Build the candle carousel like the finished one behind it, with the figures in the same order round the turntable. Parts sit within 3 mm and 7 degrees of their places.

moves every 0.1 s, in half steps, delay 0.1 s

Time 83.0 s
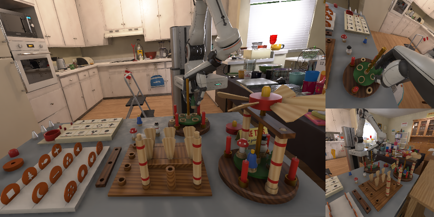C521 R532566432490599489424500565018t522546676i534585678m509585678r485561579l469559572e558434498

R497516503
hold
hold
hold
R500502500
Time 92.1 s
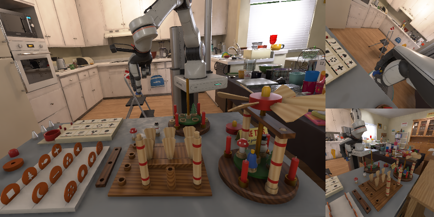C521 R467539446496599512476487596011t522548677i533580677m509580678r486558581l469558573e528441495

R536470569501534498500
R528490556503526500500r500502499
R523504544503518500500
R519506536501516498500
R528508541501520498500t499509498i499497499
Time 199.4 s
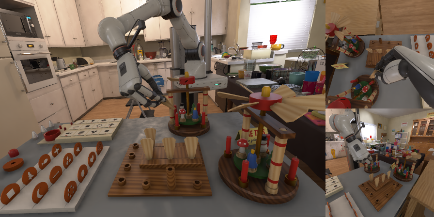C521 R493542397568567530482555418000t521556676i534576678m509576677r486561580l469559572e510457487

R480476547532518454500
R482474551532520451500
R484474552530518454500
R488476553525514463500
R496484547519510472500
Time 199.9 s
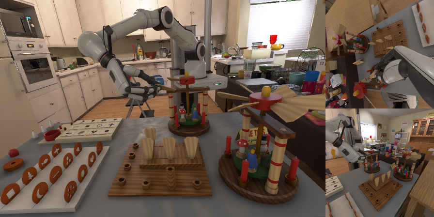C521 R489534409592527528496579438000t521556676i534576678m509576677r486561580l469559572e499468488

R507494535512506481500
R513508522506502490500
R513510509
R507506504501498498500
hold
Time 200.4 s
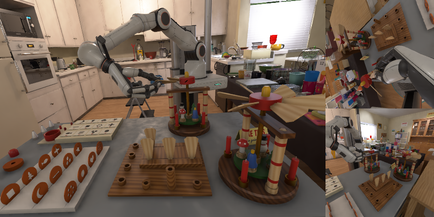C521 R491533415596513525503583445000t521556676i534576678m509576677r486561580l469559572e498467489

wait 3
R503498503
hold
hold
R502498504
hold
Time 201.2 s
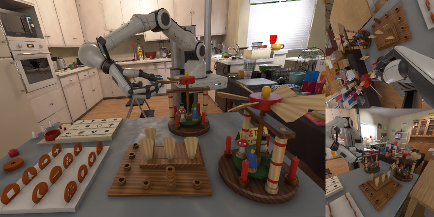C521 R491534415596513526503583445000t521556676i534576678m509576677r486561580l469559572e498467489

hold
R505498507495502496500
R506500511491504492500
R508500512492506491500
R511502512494506492500
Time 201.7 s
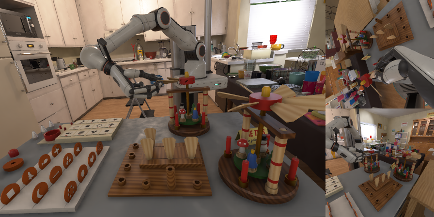C521 R492534417597509523506581441000t521556676i534576678m509576677r486561580l469559572e497465491

R512504511495502496500
R515502508
R516500506
R514498505
R510500504
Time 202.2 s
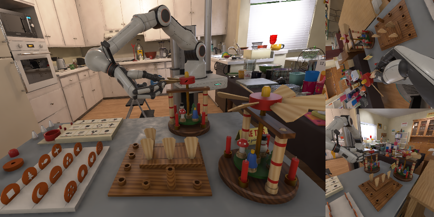C521 R495534418597508522507579440000t521556676i534576678m509576677r486561580l469559572e499463492

hold
hold
hold
hold
R509498505
R517496507
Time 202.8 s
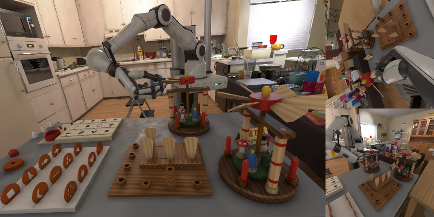C521 R496535419597508522507579440000t521556676i534576678m509576677r486561580l469559572e499462493

R520494507499500502500
R516492506497502503500
R508494512500510503500
R500498521502518501500
R497498534502528501500
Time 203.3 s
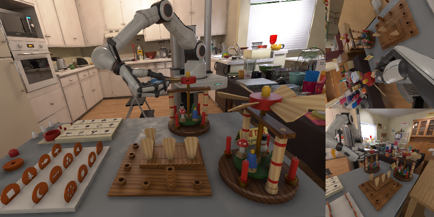C521 R499534421598509515502579439000t521556676i534576678m509576677r486561580l469559572e502455497

R497498543502538501500
R500498551503546503500
R505498555503550503500
R512498556504552501500
R516500554503552500500
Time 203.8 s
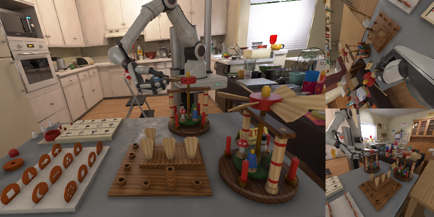C521 R499534432595510471476581446000t521556676i534576678m509576677r486561580l469559572e513437516

R520506553500550494500
R523512550495546490500
R524514542494542489500
R525512532492536491500
R520508523492526493500
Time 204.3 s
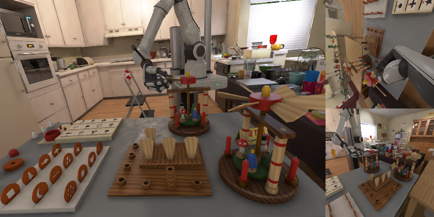C521 R503536442575500434461581456000t521556676i534576678m509576677r486561580l469559572e525428529

R514506515495516496500
R506502505497506497500
hold
R503500500
hold
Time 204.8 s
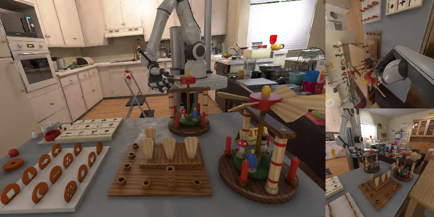C521 R505537443570497428459580457000t521556676i534576678m509576677r486561580l469559572e526427530

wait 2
Rt500505498i499497499m500498499
Rt500499500i500499500m500499500
Ri500501500m500501500
R501500498t500499500i500502500m500502500
Rt500499500i500503500m500503500
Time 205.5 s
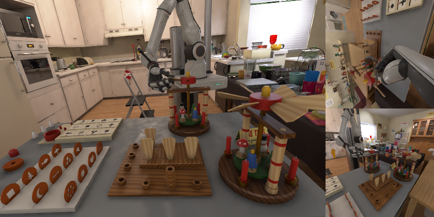C521 R505537443570497428459580457002t521554677i534577678m509577677r486561580l469559572e526428530

Rt500498500i500503500m500503500
Rt500492500i500510500m500509500r500497504l501498504
Rr500496505l500498504
Rr500499507l501498508
Ri500502500r500499505l501499506
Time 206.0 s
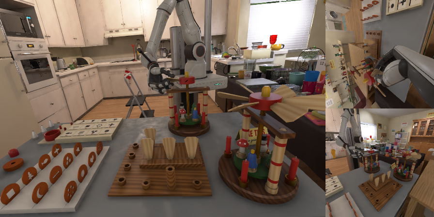C521 R505537443570497428459580457019t521546677i534587678m509587677r486558585l469557577e526428530

Rl500500505
Rr500500503l500500502
Rr500501504l500500503
Rr500500503
Rr500500503
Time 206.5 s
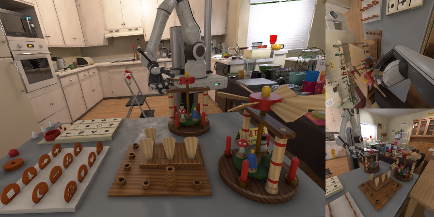C521 R505537443570497428459580457020t521546677i534587678m509587677r486558592l469556584e526428530

Rr500499502l501499501
R492500509r500499502
R479500521
R468500530
R463502536
R463502534
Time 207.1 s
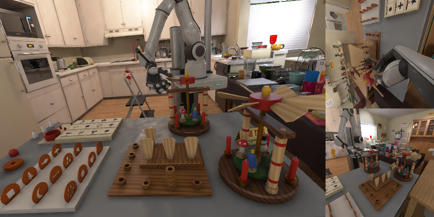C521 R500537448570497428459580457020t521546677i534587678m509587677r486557594l470555585e523428532

R466500526500498503500
R472490505499494507500
R474478475499492513500
R476466442500484521500
R479452415499476531500
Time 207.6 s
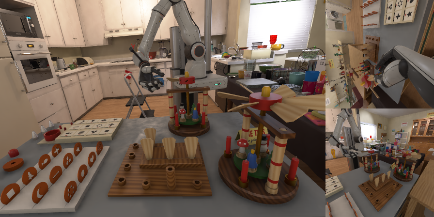C521 R491534449573502432456577455020t521546677i534587678m509587677r486557594l470555585e521429531

R481444398498472541500
R483440392497468548500
R489440394496466550500
R492444400496466550500
R494446401496466553500
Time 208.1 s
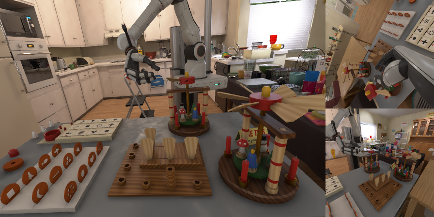C521 R486521423583534456445556438020t521546677i534587678m509587677r486557594l470555585e524430522

R497448404496466553500
R498456408495466551500
R498466405495466551500
R500488406496466550500
R501514411495466551500
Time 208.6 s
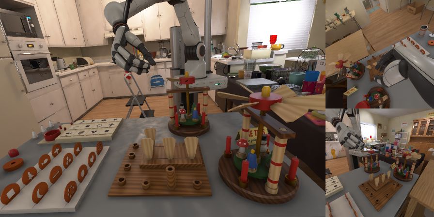C521 R484512398568571483450528418020t521546677i534587678m509587677r486557594l470555585e523434510

R503544420495466551500
R506568436495466551500
R507588456495466551500
R509606468494464553500
R512612481495466549500
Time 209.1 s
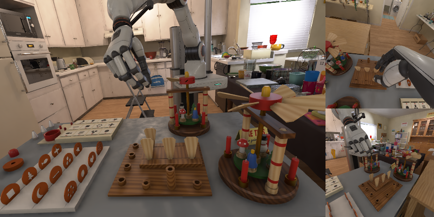C521 R483530380530595498473507404020t521546677i534587678m509587677r486557594l470555585e524441497

R509616492497472543500
R506602500495480533500
R505582504496488520500
R503562505499494510500
R503554505
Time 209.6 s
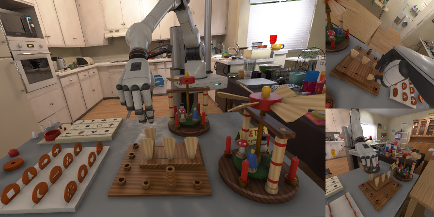C521 R483556377501600500493500400020t521546677i534587678m509587677r486557594l470555585e524445491

R502548504499500502500
R499538504
R500528506
R500510503
hold
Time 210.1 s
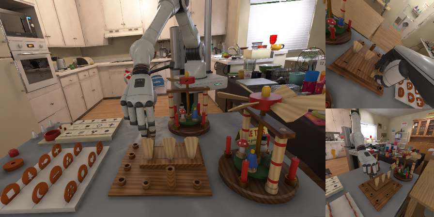C521 R483567378500600500493500400020t521546677i534587678m509587677r486557594l470555585e523448488

hold
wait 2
Rt500503500i500497500m500498501
R503500503t500505500i500494500m500496501
Rt500505500m500495500
R500496503t500505500i500494500m500494500
